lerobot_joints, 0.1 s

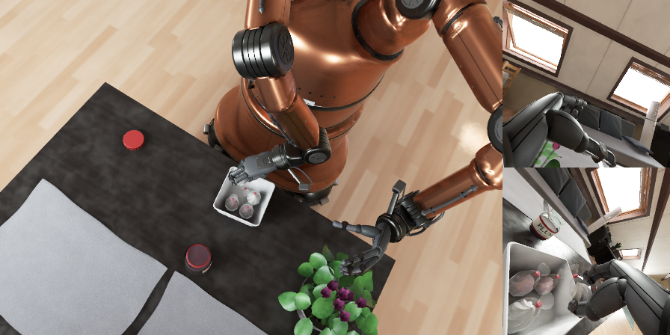R joints -18 102 16 85 69 -91 -18, 413 16 552, 19 -31 -93, 69 -63 35, 32, tips 13 15 104, 20 60 105, 5 60 105, -8 36 47. L joints 49 66 4 99 -75 -85 64, 500 280 764, 52 -86 -4, -79 -46 -40, 81, tips 13 10 103, 18 -89 104, 3 -89 105, -11 -90 102. Torso joints 5. Camera 822 146 1597, -39 -11 -91, -52 85 12
{"right_j1.pos": -18.3, "right_j2.pos": 102.0, "right_j3.pos": 16.1, "right_j4.pos": 85.2, "right_j5.pos": 69.3, "right_j6.pos": -90.9, "right_j7.pos": -18.5, "right_grip.pos": 40, "right_thumb_x.pos": 13.0, "right_thumb_y.pos": 15.4, "right_thumb_z.pos": 104.1, "right_index_x.pos": 20.3, "right_index_y.pos": 59.8, "right_index_z.pos": 105.2, "right_middle_x.pos": 5.4, "right_middle_y.pos": 60.2, "right_middle_z.pos": 105.4, "right_ring_x.pos": -8.2, "right_ring_y.pos": 35.7, "right_ring_z.pos": 47.2, "left_j1.pos": 49.3, "left_j2.pos": 66.4, "left_j3.pos": 4.2, "left_j4.pos": 98.7, "left_j5.pos": -75.2, "left_j6.pos": -85.4, "left_j7.pos": 64.5, "left_grip.pos": 100, "left_thumb_x.pos": 12.6, "left_thumb_y.pos": 10.3, "left_thumb_z.pos": 103.3, "left_index_x.pos": 17.8, "left_index_y.pos": -89.0, "left_index_z.pos": 104.3, "left_middle_x.pos": 3.3, "left_middle_y.pos": -89.5, "left_middle_z.pos": 105.3, "left_ring_x.pos": -10.6, "left_ring_y.pos": -90.1, "left_ring_z.pos": 102.1, "t1.pos": 4.7}

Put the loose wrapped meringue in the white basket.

{"right_j1.pos": -18.3, "right_j2.pos": 104.3, "right_j3.pos": 14.8, "right_j4.pos": 83.0, "right_j5.pos": 67.4, "right_j6.pos": -88.7, "right_j7.pos": -19.1, "right_grip.pos": 21, "right_thumb_x.pos": 12.8, "right_thumb_y.pos": 24.0, "right_thumb_z.pos": 103.5, "right_index_x.pos": 19.9, "right_index_y.pos": 56.3, "right_index_z.pos": 104.5, "right_middle_x.pos": 5.3, "right_middle_y.pos": 55.3, "right_middle_z.pos": 104.2, "right_ring_x.pos": -8.2, "right_ring_y.pos": 35.7, "right_ring_z.pos": 47.1, "left_j1.pos": 49.3, "left_j2.pos": 66.4, "left_j3.pos": 4.2, "left_j4.pos": 98.7, "left_j5.pos": -75.2, "left_j6.pos": -85.4, "left_j7.pos": 64.5, "left_grip.pos": 100, "left_thumb_x.pos": 12.6, "left_thumb_y.pos": 10.3, "left_thumb_z.pos": 103.3, "left_index_x.pos": 17.8, "left_index_y.pos": -89.0, "left_index_z.pos": 104.3, "left_middle_x.pos": 3.3, "left_middle_y.pos": -89.5, "left_middle_z.pos": 105.3, "left_ring_x.pos": -10.6, "left_ring_y.pos": -90.1, "left_ring_z.pos": 102.1, "t1.pos": 4.7}
